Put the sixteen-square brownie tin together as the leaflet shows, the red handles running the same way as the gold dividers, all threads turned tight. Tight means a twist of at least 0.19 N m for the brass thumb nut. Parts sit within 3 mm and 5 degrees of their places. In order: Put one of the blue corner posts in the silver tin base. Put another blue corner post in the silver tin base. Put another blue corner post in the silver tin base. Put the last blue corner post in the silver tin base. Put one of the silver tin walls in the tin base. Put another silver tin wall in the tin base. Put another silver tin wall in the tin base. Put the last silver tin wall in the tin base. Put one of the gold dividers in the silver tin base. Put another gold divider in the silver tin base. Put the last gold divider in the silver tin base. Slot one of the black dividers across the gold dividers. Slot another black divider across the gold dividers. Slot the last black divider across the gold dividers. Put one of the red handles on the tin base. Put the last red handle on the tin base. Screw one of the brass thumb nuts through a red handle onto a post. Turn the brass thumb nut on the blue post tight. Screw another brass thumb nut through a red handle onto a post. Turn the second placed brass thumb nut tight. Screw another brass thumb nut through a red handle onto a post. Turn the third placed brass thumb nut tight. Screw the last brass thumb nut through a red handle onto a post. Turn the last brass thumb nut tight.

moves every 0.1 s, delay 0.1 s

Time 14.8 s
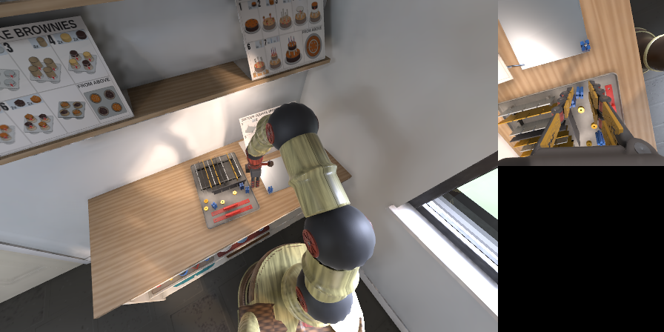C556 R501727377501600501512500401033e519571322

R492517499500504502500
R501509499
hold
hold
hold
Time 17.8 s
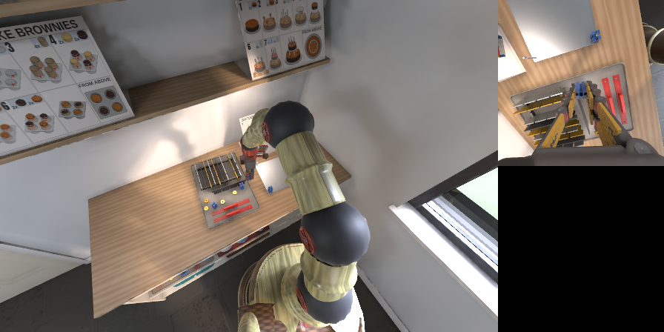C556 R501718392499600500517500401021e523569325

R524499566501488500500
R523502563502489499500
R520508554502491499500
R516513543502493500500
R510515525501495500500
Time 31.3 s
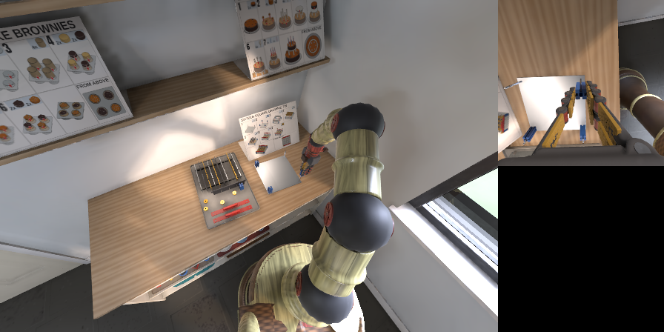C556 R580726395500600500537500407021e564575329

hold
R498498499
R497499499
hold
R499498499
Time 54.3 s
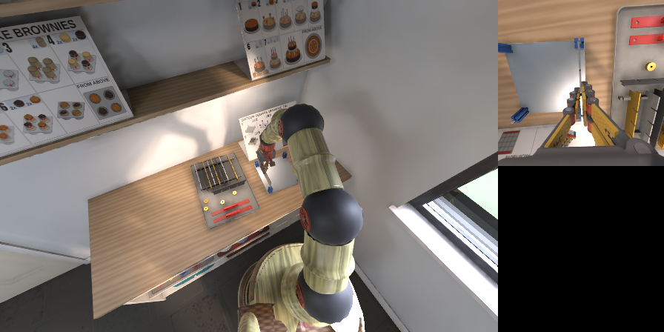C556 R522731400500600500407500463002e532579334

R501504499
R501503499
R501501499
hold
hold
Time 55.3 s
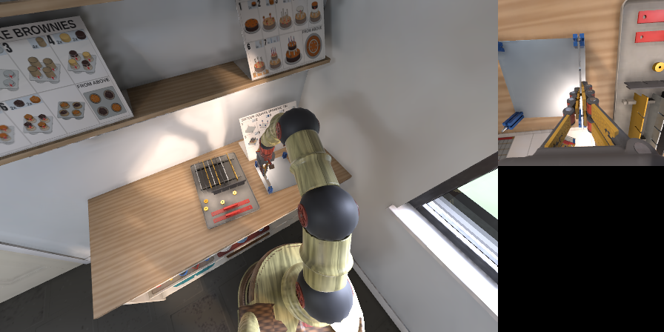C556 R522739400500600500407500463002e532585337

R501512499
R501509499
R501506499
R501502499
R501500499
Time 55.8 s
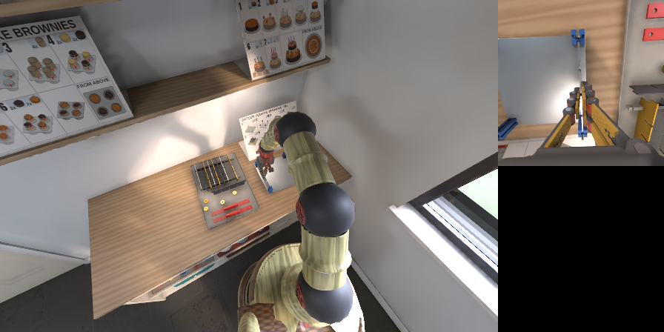C556 R522745400500600500407500463002e532589339

hold
hold
R501499499500501500510
R501499499500501500507
hold
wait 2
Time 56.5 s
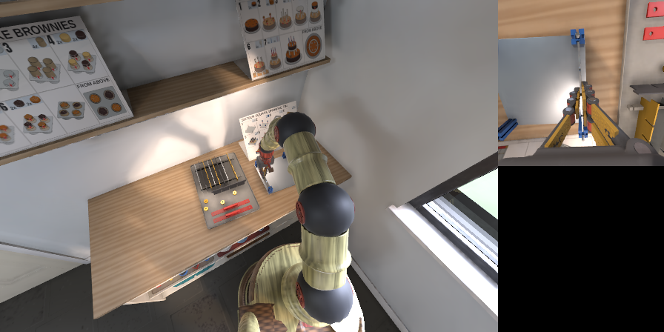C556 R522745401500600500407500464006e532589339

hold
hold
hold
R501487499
R501476499
R501464499501499500503
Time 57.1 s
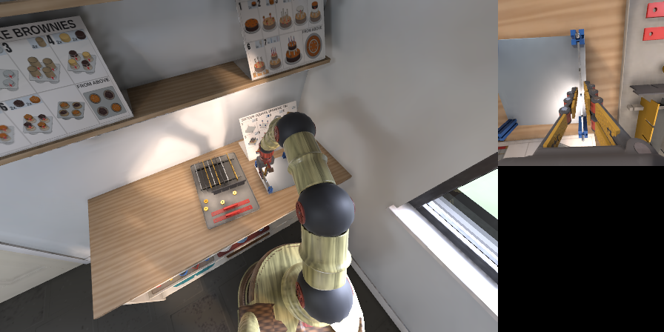C556 R522742400500600500407500464013e532586337

R498461499
R479462504500500500500
R457469508
R440481512499500500503
R432491514499499500496
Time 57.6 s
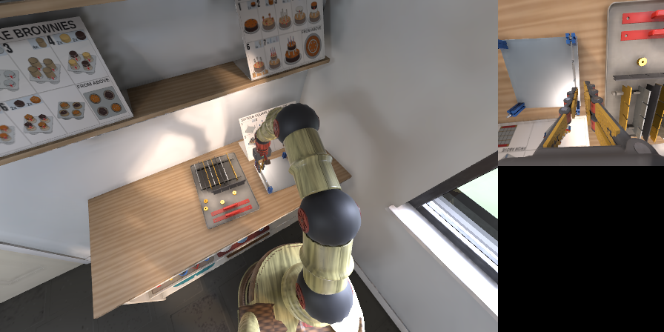C556 R510725403500600501407501464016e524578333

R430498513
R430498513
R432500512
R434504512
R444513510501499501500
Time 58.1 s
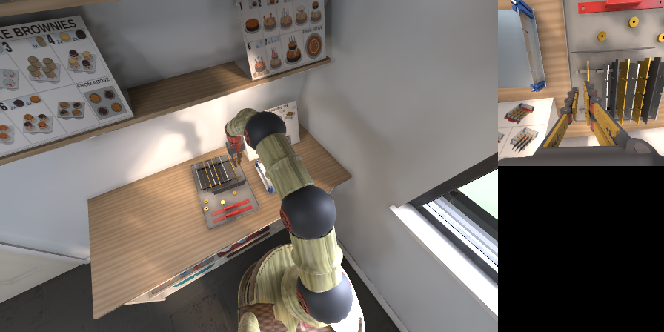C556 R474725410501600499407501463010e505590335

R458520508
R478521504
R494516501
R502508499
hold
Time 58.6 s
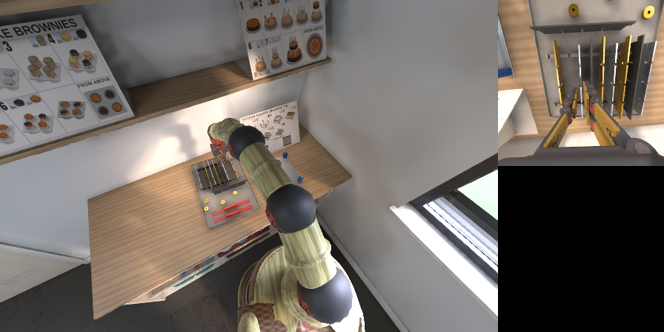C556 R459734413501600500407501462010e499601337

R502498499
hold
R501501500
R501511499
R501521499
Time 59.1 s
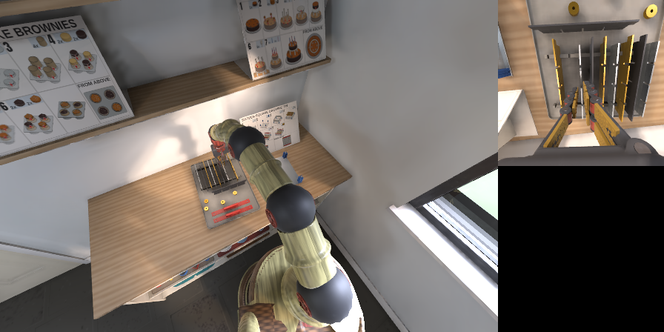C556 R459735413500600500407501462010e499603338

R501523498
R501518499500500501489
R501509499
hold
R501497499501500500500
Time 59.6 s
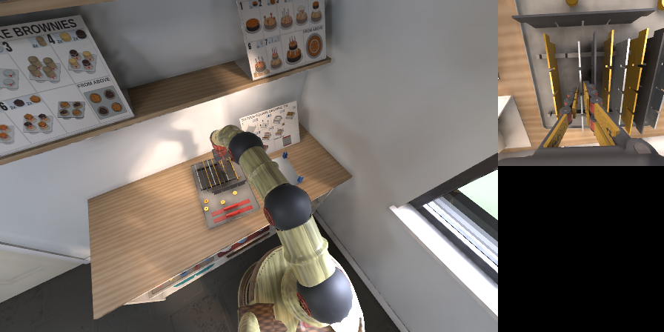C556 R459745413500600500407500462008e498609339

hold
R501498499
hold
hold
hold
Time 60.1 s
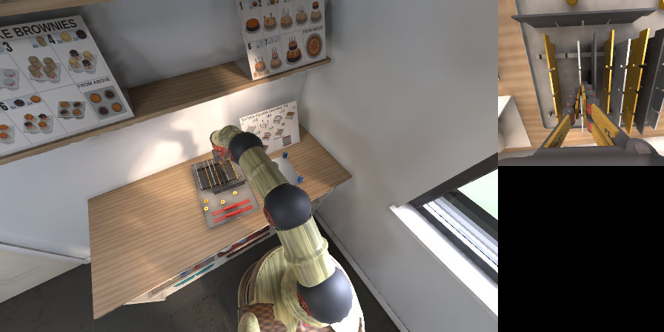C556 R459745413500600500407500462002e498609339

hold
R501487499
R501476499
R501464499
R502461498500499500500
R503455499500495500500
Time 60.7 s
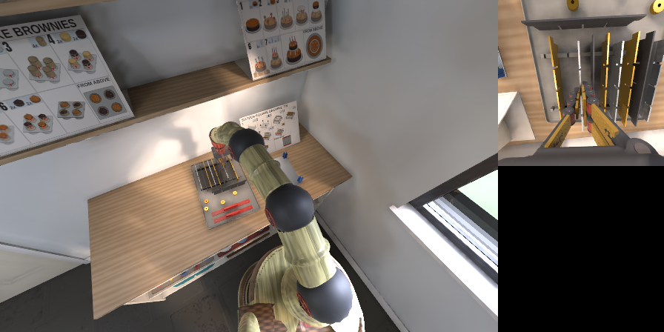C556 R459735413500600501408500462002e499599337

R509454501499490500500
R530462507499482500500
R553475513499474500500
R568488516499468500500
R571494518500464500500
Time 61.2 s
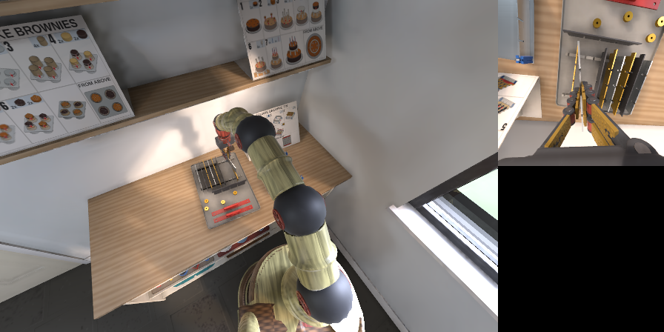C556 R474718417499600500424500436002e511587337

R571497518500461499500
R569497517501460499500
R569498517501460499500
R570499517501460499500
R570502517500463499500
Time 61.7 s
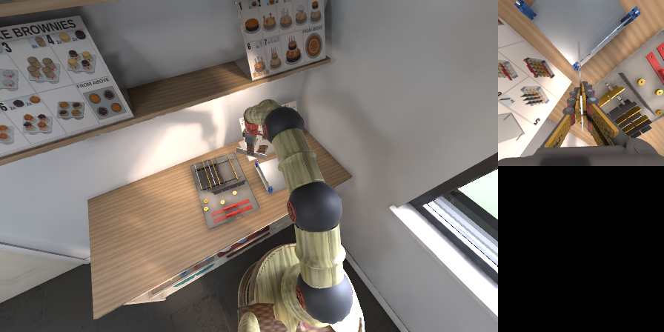C556 R509717427499600500483500401002e529587342

R567507516500467499500
R554517513501473500500
R537525509501480500500
R518524503501487499500
R505517501501493499500
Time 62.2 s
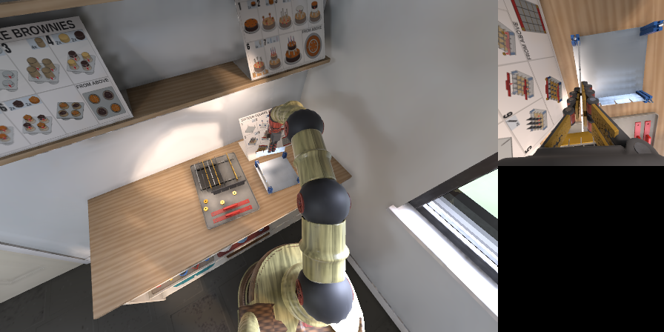C556 R536726434499600499532500405002e541596347

R499507499501497499500
R499501498
R500498498
hold
hold
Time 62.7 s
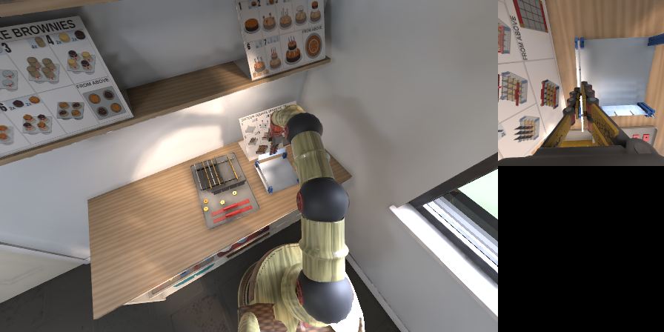C556 R537730434500600500536500407002e541597347

hold
hold
R499498498
hold
hold
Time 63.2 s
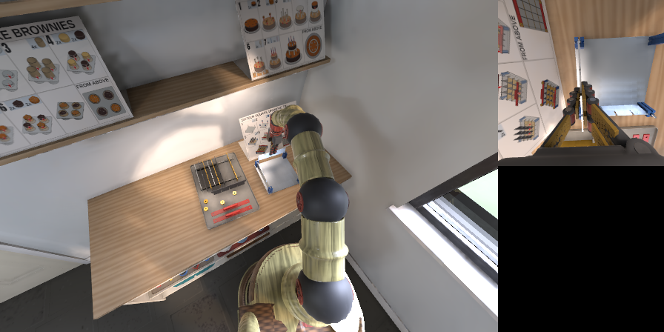C556 R536730434500600500536500407002e541597347

R501498499
hold
R501499499
R501501499
R501502498
R501503498
R501502499
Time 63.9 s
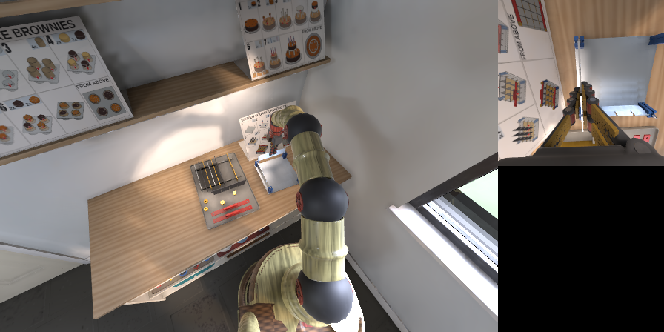C556 R536731434500600500536500407002e541598348

R501502499
R501501499
R501502499
R501501499
hold
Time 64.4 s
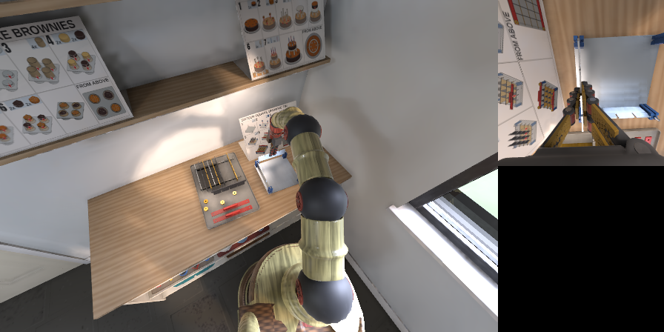C556 R536733434500600500536500407002e541600348

hold
R500498499
hold
R500501499
R501506499
R501513499
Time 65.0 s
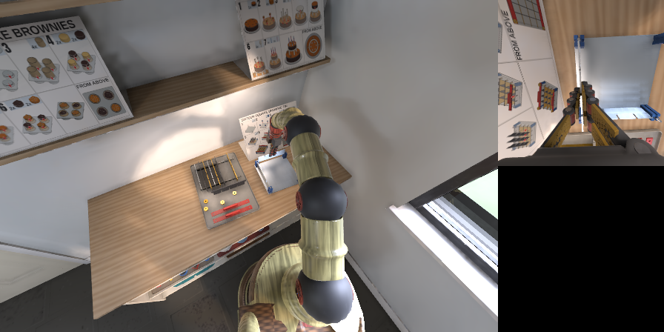C556 R536735434500600500536500407002e541601349

R501517499
R501517498
R501514498
R501511498
R500507499
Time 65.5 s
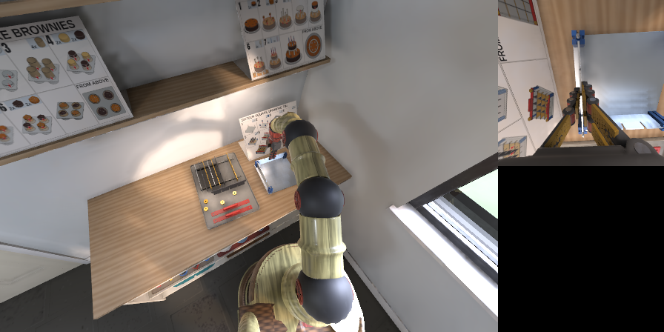C556 R536744433500600500536500407002e541608350

R500504499
hold
hold
R501500498500500500510
R501500499500500500507
hold
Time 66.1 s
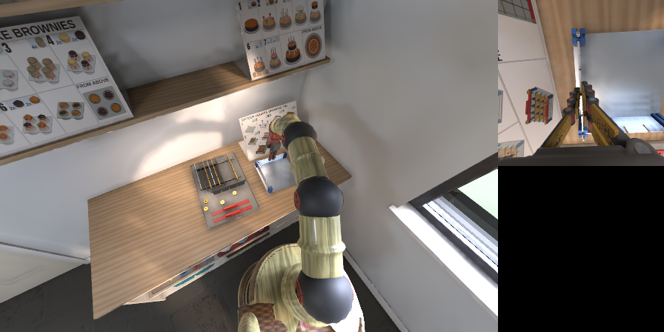C556 R536745434500600500536500407002e541609351

hold
hold
hold
hold
hold
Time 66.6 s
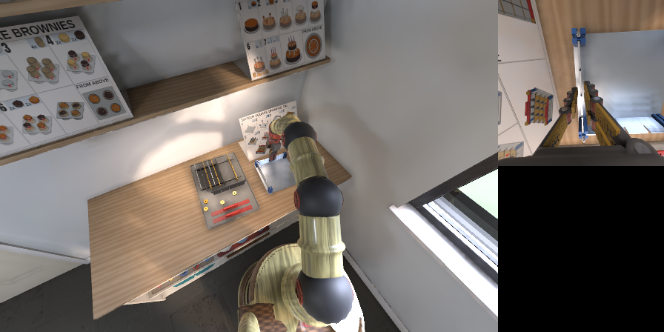C556 R536745434500600500536500407013e541609351

hold
hold
R501488498
R501477498
R501466499500501500500
R498463497500503500503
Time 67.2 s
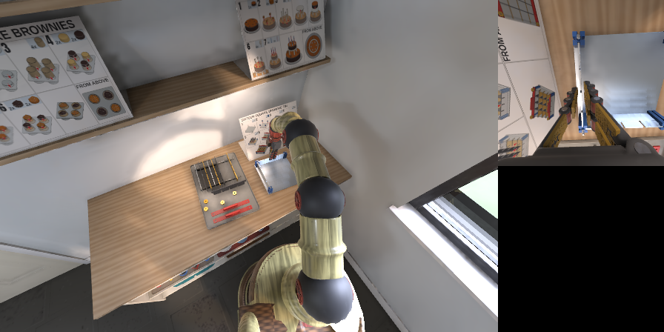C556 R537738433500600500536500407013e541603349

R484462494500508500503
R467466489499514500503
R449478484499520500503
R439489481499524500503
R434497479500528500496
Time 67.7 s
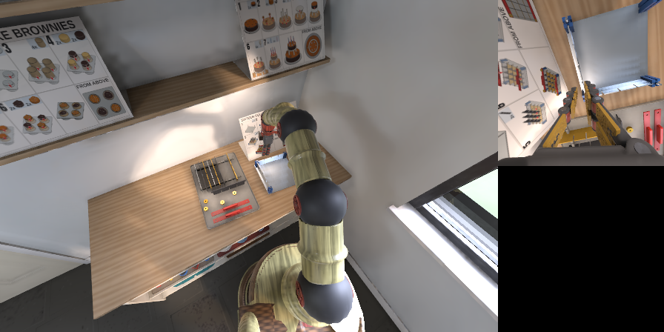C556 R517725428500600500508500400016e530591344

R434498480500530500500
R435498479500532501500
R436498479500533501500
R436498479500533501500
R435498480500533501500
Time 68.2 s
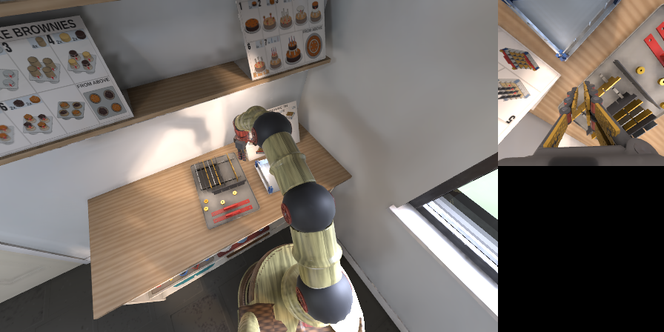C556 R483724418501600501453501412011e512590338

R435498480499532501500
R436499479499530501500
R436501479500528501500
R438505480500525501500
R449512484500520501500
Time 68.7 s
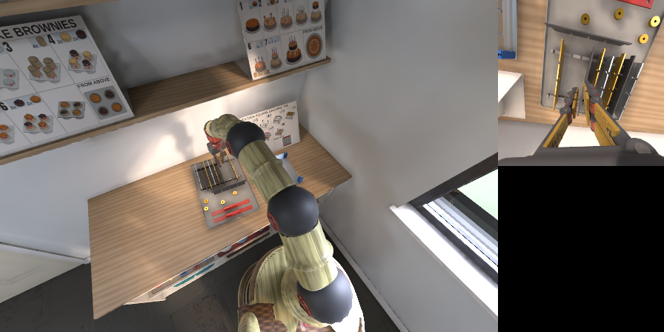C556 R449726408501600500415501448011e494595333

R464520488500515501500
R482520493500510501500
R495515497500505501500
R502506499
R503501499
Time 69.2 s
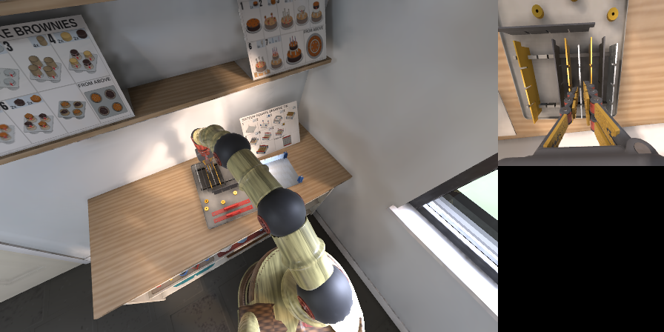C556 R440735405501600499408501462011e489604333

R501497499501500501500
hold
R501498499
hold
hold
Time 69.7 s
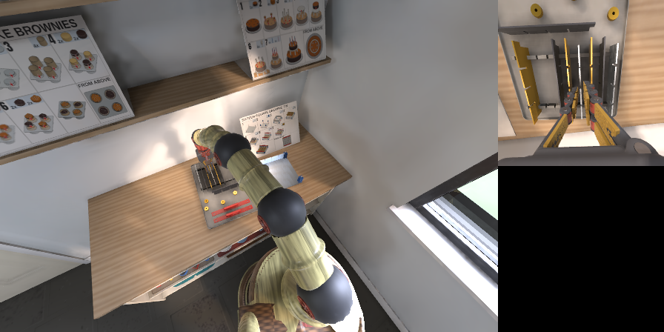C556 R440735405500600500408500462011e489603333

hold
R503497499
hold
hold
hold
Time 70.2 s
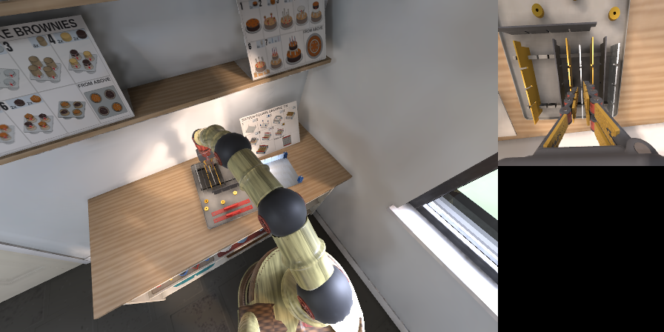C556 R440734405500600500408500462011e489603333

R501510499
R501522499
R501526499
R500519500500500500489
R501509499
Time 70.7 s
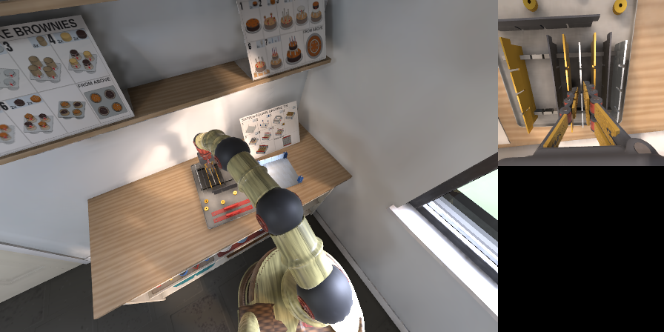C556 R440744405500600500408500462011e488611334

R502502498
hold
hold
R501498499
hold
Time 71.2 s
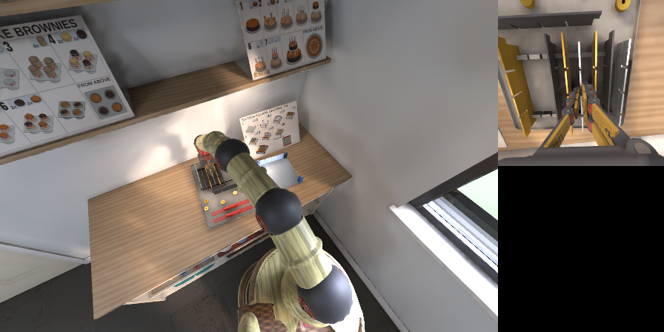C556 R440745405500600500408500462003e488611335

hold
hold
hold
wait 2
R501488499
R501478499
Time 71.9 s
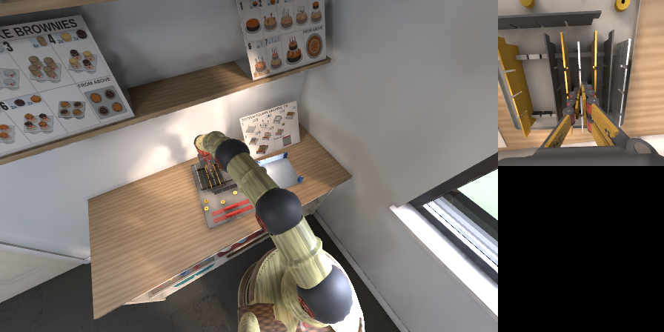C556 R440745405500600500408500462002e488611335

R501466499
R502462498
R502457499
R506456499
R525462502
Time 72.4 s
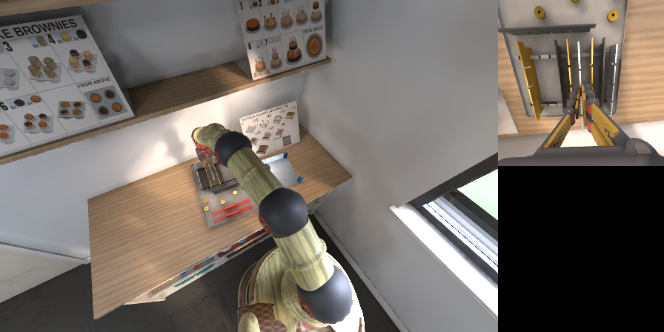C556 R440727405500600500408500462002e490596331

R548471504
R565483506
R569491506
R569497506
R568499507500501499500
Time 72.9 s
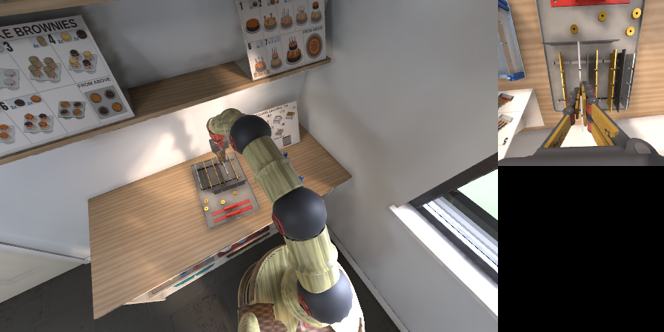C556 R467717408499600500408499462002e506583332

R568498506
R569498506
R570497506
R570498506
R569499506
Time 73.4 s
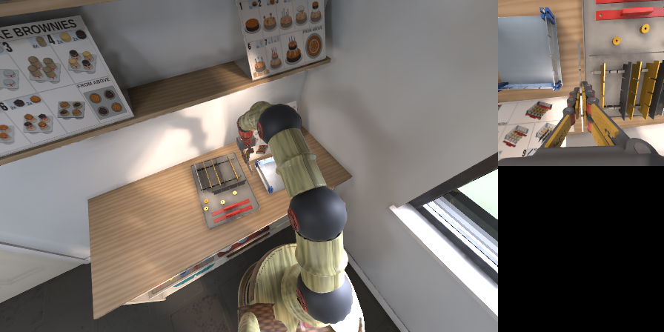C556 R502717412500600500407500463002e525578334

R569499506
R569498507
R569497507
R569498507
R569499507
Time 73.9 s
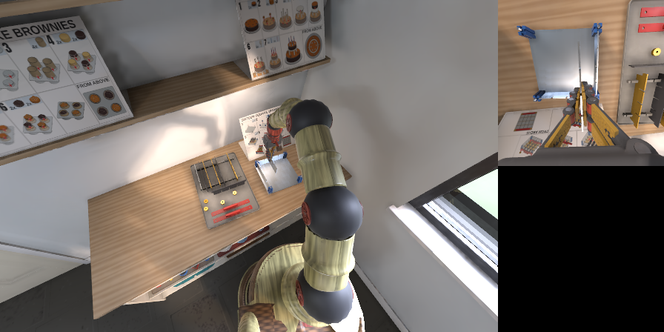C556 R537718416500600500407500463002e543578336

R568502507500501499500
R564507506
R550517504
R533525503
R515524501
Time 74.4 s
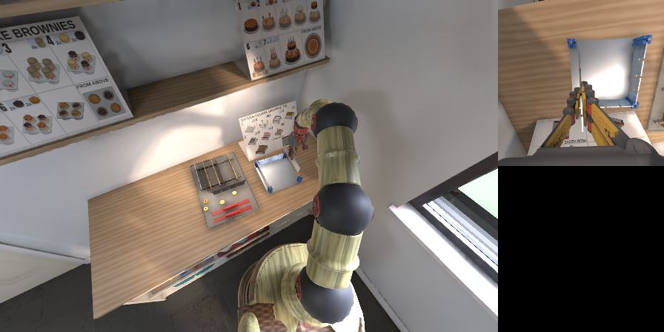C556 R567723419499600499407499463002e558586340

R504516500
R498506499
R498501498
R499498498
hold
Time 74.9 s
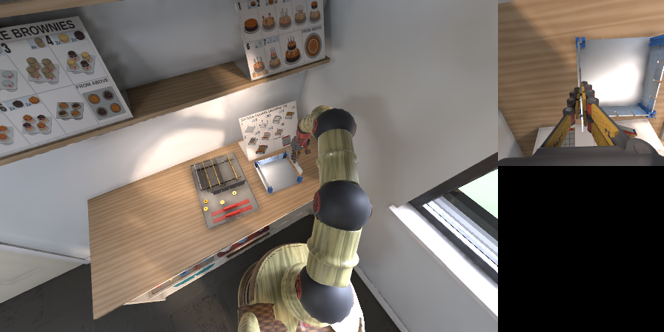C556 R570730419501600500407500463002e559589341

hold
hold
R498498499
R497498499
hold
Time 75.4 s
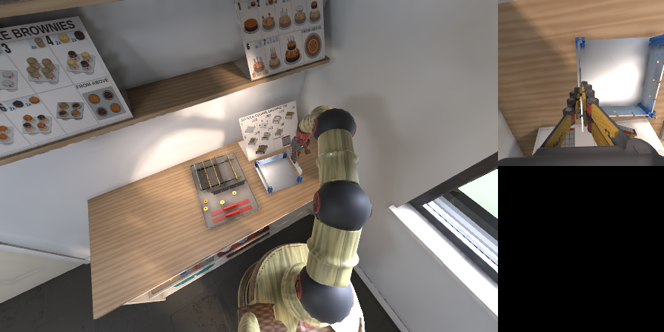C556 R570730419500600500407500463002e559589341

R499498498
hold
hold
R500499499
R499500499
R499502498
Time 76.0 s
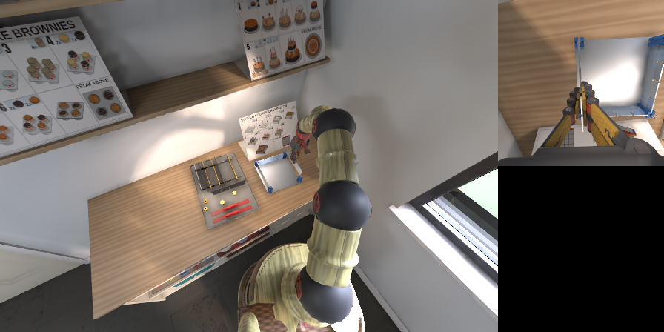C556 R570730419500600500407500463002e559589342

R499503498
R500504498
R500504498
R500504498
hold
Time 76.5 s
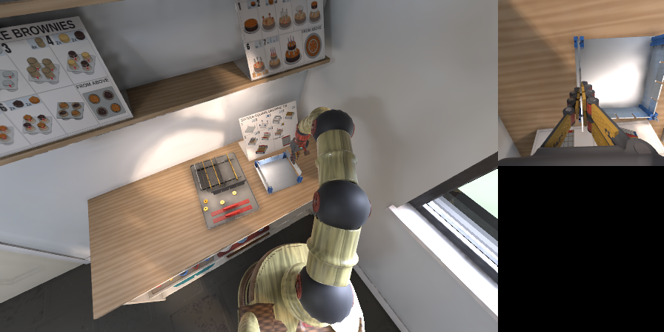C556 R570733419500600500407500463002e559591342

hold
R499497499
hold
hold
R500504499
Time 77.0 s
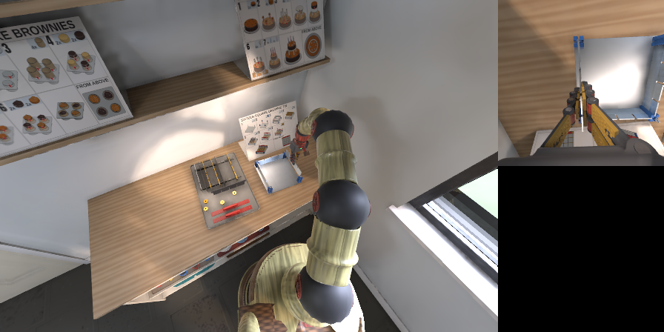C556 R569733419500600500407500463002e559591342

R500510499
R500516499
R500516500
R500516499
R499513498
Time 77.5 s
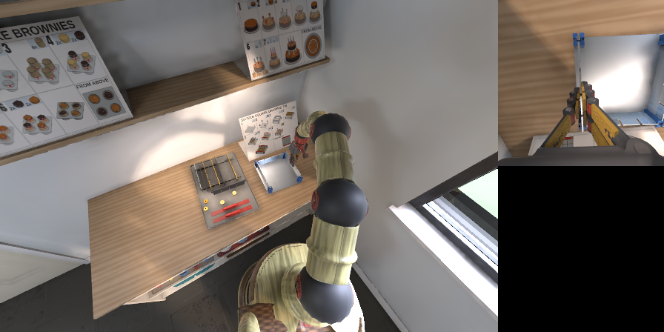C556 R570741419500600499407500463002e559597345

R499509498
R499505499
R500501500
R500500499
hold
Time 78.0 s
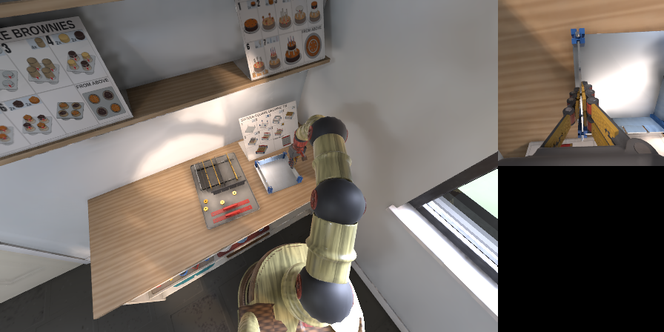C556 R569745419500600500407500463002e559600346

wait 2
R500499498
hold
R501499498500500500510
R500499498500500500507
hold
R500499499
hold
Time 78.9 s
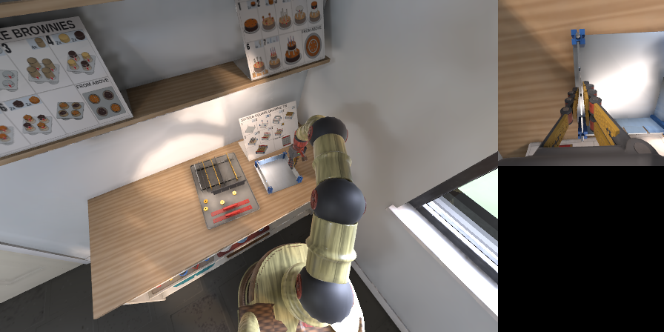C556 R570745419500600500407500463013e559600346

hold
hold
hold
R499488498
R499477499
R500464500
